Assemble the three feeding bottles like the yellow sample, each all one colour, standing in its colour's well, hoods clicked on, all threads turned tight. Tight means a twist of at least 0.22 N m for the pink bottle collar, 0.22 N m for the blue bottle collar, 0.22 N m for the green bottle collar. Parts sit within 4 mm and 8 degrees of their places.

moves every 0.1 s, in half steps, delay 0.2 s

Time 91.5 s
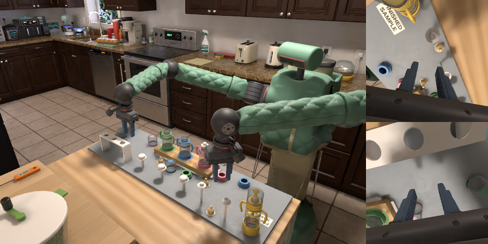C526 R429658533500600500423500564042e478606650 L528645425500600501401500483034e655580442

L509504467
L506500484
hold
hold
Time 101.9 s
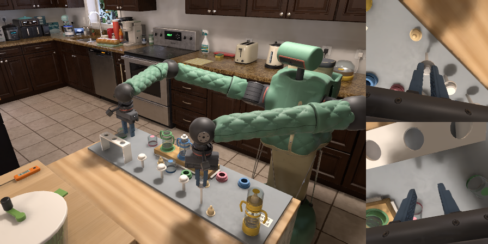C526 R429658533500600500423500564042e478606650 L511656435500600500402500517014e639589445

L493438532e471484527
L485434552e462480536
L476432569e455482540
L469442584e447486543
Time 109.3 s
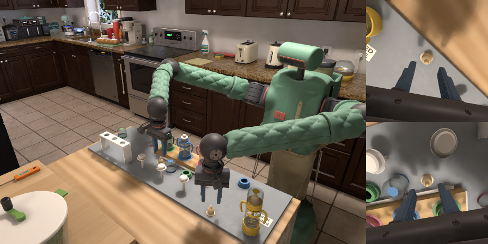C526 R469663499500600500423500564042e479599626 L519664423500600500402500517042e645593440

R503544501
R503548501e494522483
R503542501e496518482
R503528501
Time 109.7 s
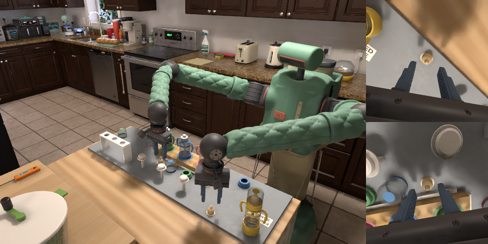C526 R469669499500600500423500564042e478602625 L519664423500600500402500517042e645593440

R503512501
R503500501
hold
R503496501500500500476
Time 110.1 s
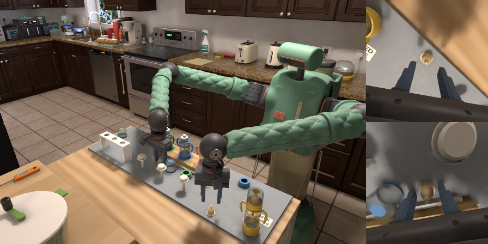C526 R469677499500600500423500564042e477604625 L519664423500600500402500517042e645593440

hold
hold
hold
hold
hold
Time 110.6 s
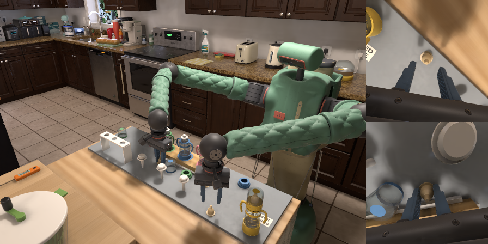C526 R469677499500600500423500564023e477604625 L519664423500600500402500517042e645593440

R503492501
R503480501
R504460503
R505438506
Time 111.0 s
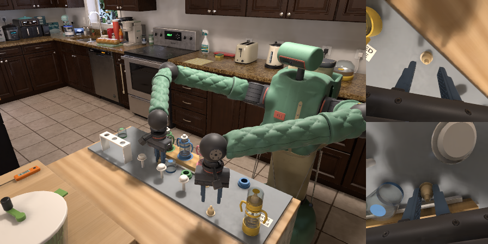C526 R469676499500600500423500564022e477604625 L519664423500600500402500517042e645593440

R508422512e507476497
R508410516e508474503
R511404523e509474509
R513406532e509476514
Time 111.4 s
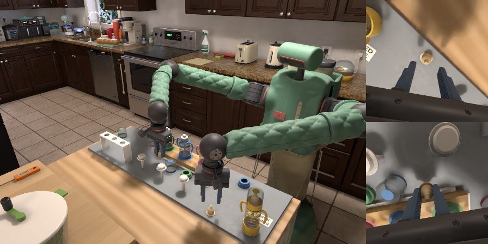C526 R469665501500600500423500564022e478600627 L519664423500600500402500517042e645593440

R516406537e509476518
R518406542e509478522 L503496501
R519420549e508484525
R518444551e506494531
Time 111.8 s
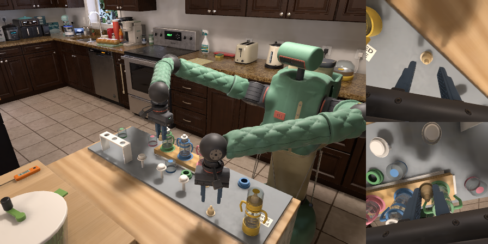C526 R471646507500600500423500564022e481594634 L519664423500600500402500517042e645593440

R518472547
R516496537
R511510523
R506514513
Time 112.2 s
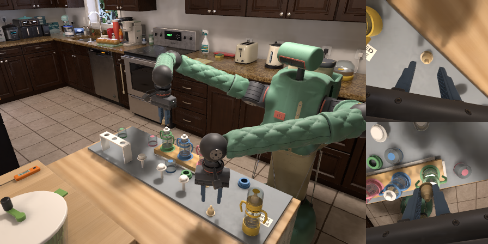C526 R475634517500600500424500564022e482591643 L519664423500600500402500517042e645593440

R505510506
R505504502
hold
hold
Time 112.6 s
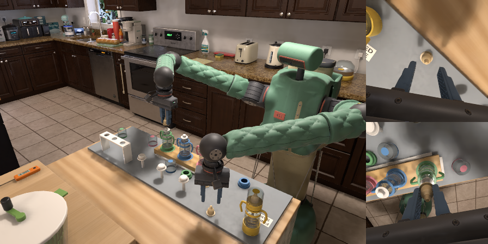C526 R476637520500600500423500564022e482594646 L519664423500600500402500517042e645593440

hold
R504502500 L504514500
R504508500 L504530500
R504514500 L504544498
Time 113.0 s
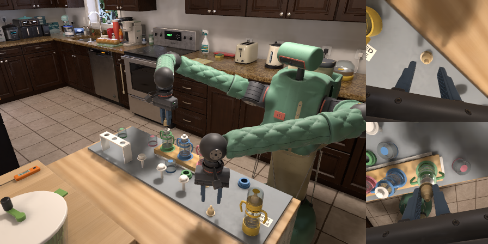C526 R476637520500600500423500564022e482594647 L519664423500600500402500517042e645593440

R504520498 L503546501e479532497
R503520501 L503542501e478530500
R503516501 L503528501
R503514501 L503512501
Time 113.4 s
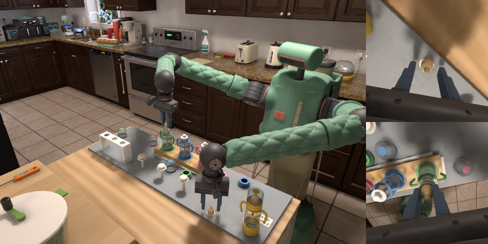C526 R476641520500600500423500564022e481595647 L519674423500600501402500517042e645597438

R503516501
hold
hold
hold
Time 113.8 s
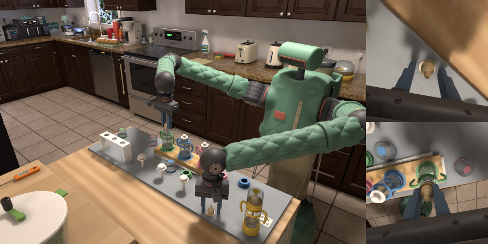C526 R476642520499600500423499564023e481596646 L519677423500600500402500517042e644599438

hold
R503500501e499498489
R503486501e501492488
R503474501
R505466502
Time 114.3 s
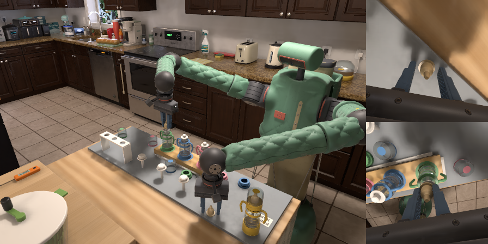C526 R476642520500600500423500564023e481595646 L519677423500600500402500517042e644599438

R507474501 L505494502
hold
hold
hold
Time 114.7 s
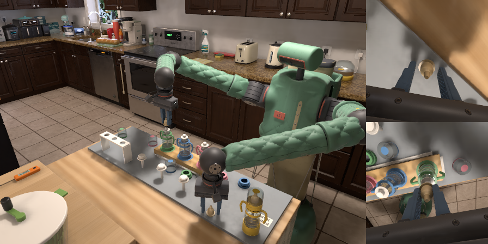C526 R476637520500600500423500564023e482593647 L519677423500600500402500517042e644598438

hold
R503496501
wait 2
R503496501
hold
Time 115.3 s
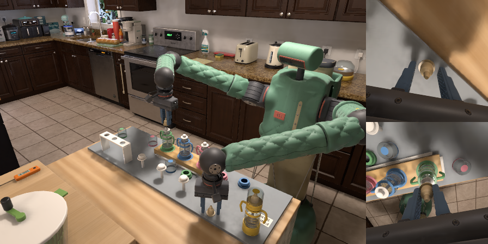C526 R476637520500600500423500564023e482593647 L519677423500600500402500517042e644598438

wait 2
R503502501
R504508503
R504516503
R503522501
R502522499
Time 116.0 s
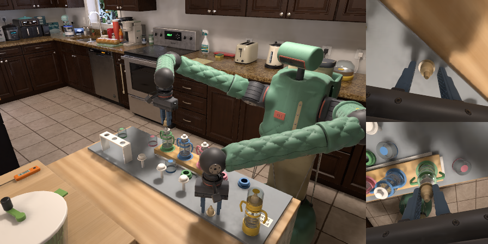C526 R476638521500600500423500564023e482594647 L519677423500600500402500517042e644598438

R503520501
R503512501
R503506501
hold
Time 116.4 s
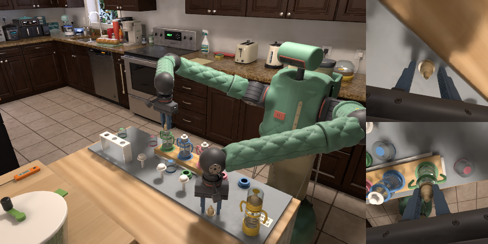C526 R476644521500600500423500564022e481596647 L519677423500600500402500517042e644598438

hold
hold
R503500501500500500515 L503498501500500500475
hold
hold
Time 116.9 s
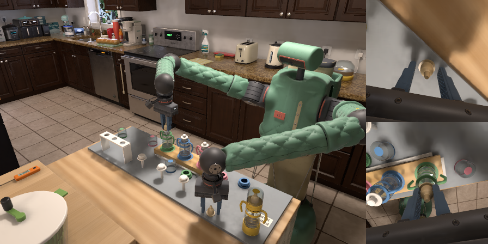C526 R476644521500600500423500564023e481597647 L519677423500600500402500517042e644598438

hold
R504498500
hold
R504488500e500494487 L504490503
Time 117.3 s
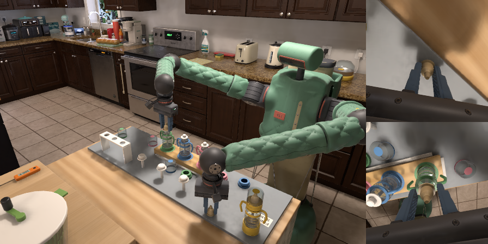C526 R476645521500600500423500564038e481597647 L519677423500600500402500517022e644598438

R503474501498500501500e501492488 L501480506
R504458503494500505500e504490498 L498466519
R503450505487500511500e504492509 L494454534
R504450509481500516500 L490446554
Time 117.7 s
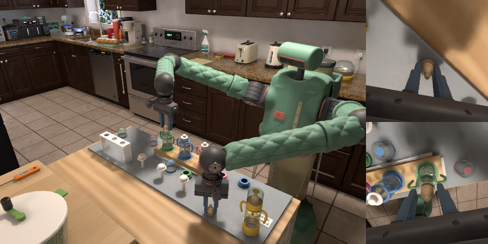C526 R476643521500600500423500564038e481596648 L519675423500600500402500517022e644597438

R503462510476500520500 L486444567
R501478511474500524515 L482448578
R501490511472500525500 L480450583
R503496510474500524500 L479452586e463478533
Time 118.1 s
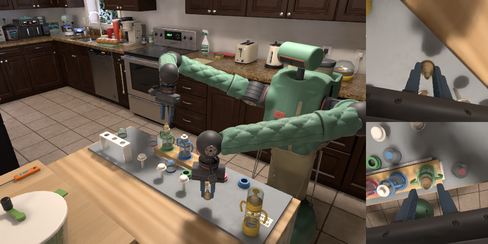C526 R476634522489599487423500564038e483595655 L516665433500600500402500517022e643591442

R504498509473500522500 L480454587e459478535
R505500511471498523500 L480454592e457482536
R503500512472500525500 L481456589e459486535
R503500512472500525500 L479456590e456486539
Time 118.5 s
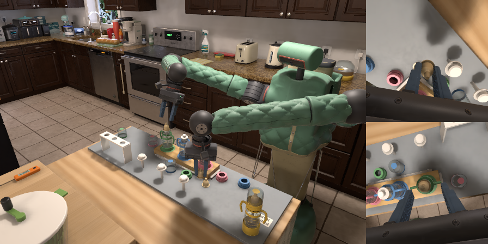C526 R476633524473591468424500565053e483601667 L511655452500600500402500517022e638584448

R503498512471500523500 L477456586e455488540
R504498513471500523500 L477456591e454488542
R506498513472500525500 L478456593e453486545
R506498513472500525500 L481458589e455488544
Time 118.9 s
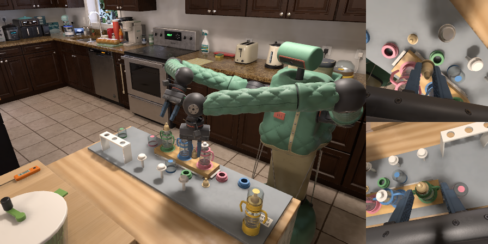C526 R476634527458576450424500564053e485610678 L506646471500600500402500517022e632578455

R506498513472500525500 L480464587e454492547
R504500513474500524500 L481472580
R504502513473500522500 L484484568
R505508511475498521500 L489494552
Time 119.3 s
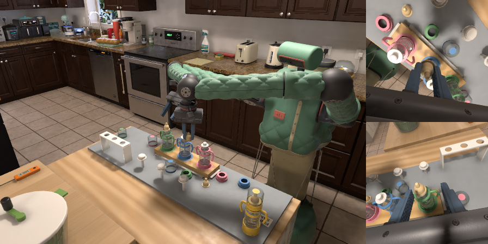C526 R476634530446555436424500565053e487619688 L500638490500600500402500517022e625573465

R507516510480498518500 L496498533
R506516508486500513500 L500498518
R506512504490500507500 L502500508
R505506502
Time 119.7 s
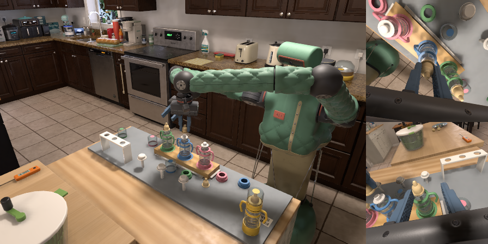C526 R476636532440535428423500564053e489628695 L497637501500600500402500517022e621572470

R503502501498500501500
hold
R503496501
hold
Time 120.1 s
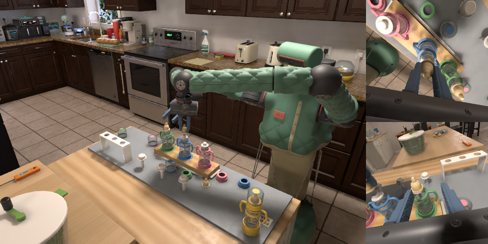C526 R477639533439530427423500564053e490631696 L497637502500600500402500517022e620572470

L503498501
L503504501
L503512501
L503518501
L504522500
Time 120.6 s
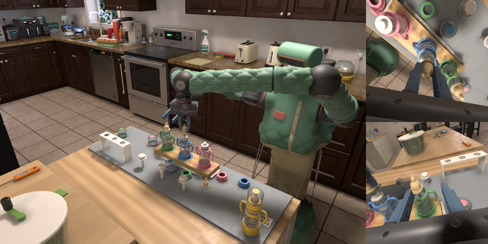C526 R477639533439530427423500564053e490631697 L497638503500600500402500517022e620572470

L504520500
L503514501
L503508501e483512506
L503504501
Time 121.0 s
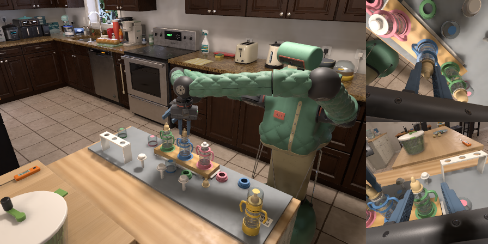C526 R477639533439530427423500564053e490631697 L497643503500600500402500517022e620574469

hold
hold
hold
L504498500500500500516
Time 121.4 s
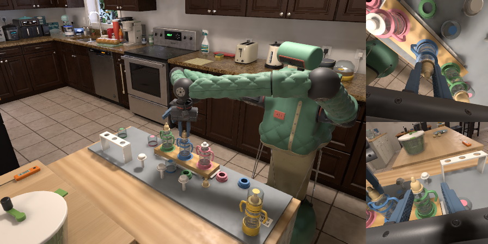C526 R477639533439530427423500564053e490631697 L497644503500600500402500517022e619574469

hold
hold
hold
L503488501
L504476498
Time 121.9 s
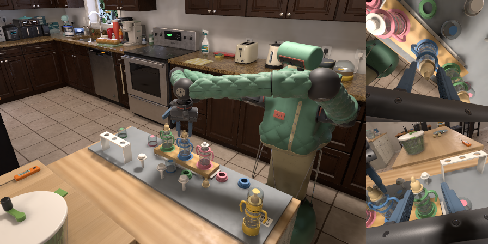C526 R477639533439530427423500564053e490631697 L497644503500600500402500517038e619574469

L506456495500502500500
L510436489501504502500
L516432474501510502504
L525452455500516500500e514500489
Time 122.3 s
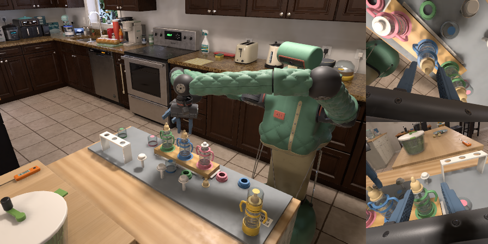C526 R477639533439530427423500564053e490631697 L497638502500600501402500518038e620573469

L532484438500520500500e518512473
L537516429500524500500e522528458
L539544424500526500500e520542450
L537560429500526500500e519548451
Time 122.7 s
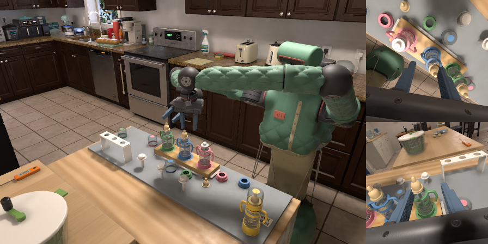C526 R477639533439529427423500564053e490631696 L502631492499600501405499531042e626571465

L534564433498524501500
L535566434498524501500
L536566436500524500500
L535566439500522500500
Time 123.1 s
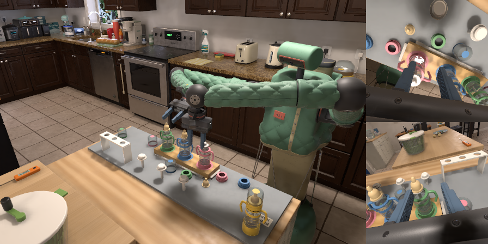C526 R477639533439530427423500564053e490631697 L510644476499600500412499548042e634578454

L529562446500520500500e510544471
L523552456500516500500
L517538470500510500500
L512524483500506500500
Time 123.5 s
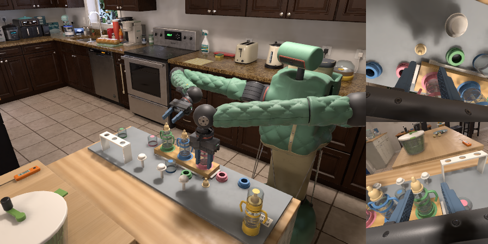C526 R477639533439530427423500564053e490631697 L516659464499600501421499561042e641587445

L507508492
hold
hold
L503498501
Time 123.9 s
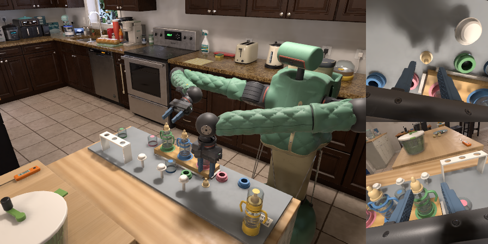C526 R477639533439530427423500564053e490631697 L518664460500600501423499564042e643590442

L503498501
hold
L503500501
L503512501
L504530500
L504544498
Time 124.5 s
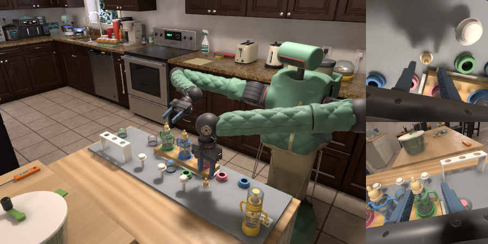C526 R477639533439530427423500564053e490631697 L518664460500600501423499564042e643591442

L502548499
L503540501e480524501
L503528501
L504512503
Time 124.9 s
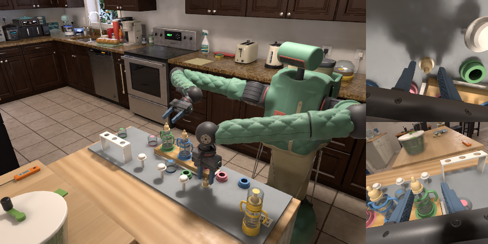C526 R477639533439530427423500564053e490631697 L517674460500600501423499564042e642595441

hold
hold
L504498498498500501475
hold
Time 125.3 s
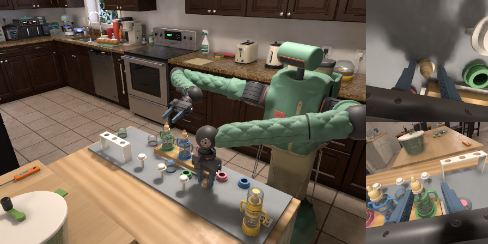C526 R477639533439530427423500564053e490631697 L518677460500600501423499564042e641596440

L503496501500500500500
hold
L503496501
L503486501
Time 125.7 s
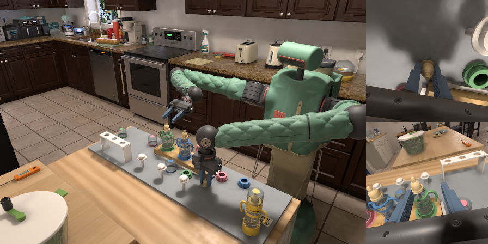C526 R477639533439530427423500564053e490631697 L518677460500600500423500564022e641596441

L503470501
L503448505500496500500
L503430512500492500500
L504418518500484500500e492466520
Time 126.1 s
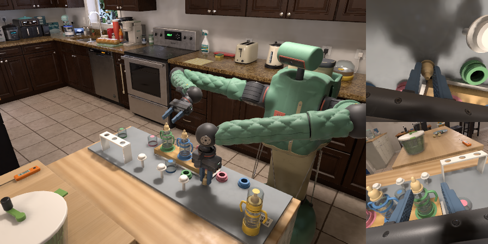C526 R477639533439530427423500564053e490631697 L518673460500600500423499564022e642595441

L505412524500480500500e490458525
L503412534500474500500e489458528
L503418539500470500500e487462528
L504424540500468500500e486462531
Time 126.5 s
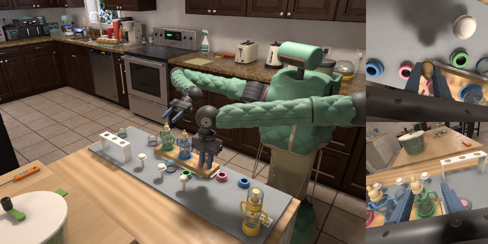C526 R477639533439530427423500564053e490631697 L518656465500600500416499554022e643586444

L504430540500466500500e486464531
L505440542500466500500e485468529
L505446542502466499500e483470530
L505460542502466499500
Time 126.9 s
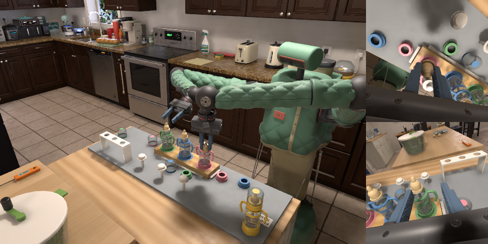C526 R477639533439530427423500564053e490631697 L518641474500600500405500532022e643576450

L504472540500468500500
L503492534500474500500
L503508525501480502500
L504514513501488502500
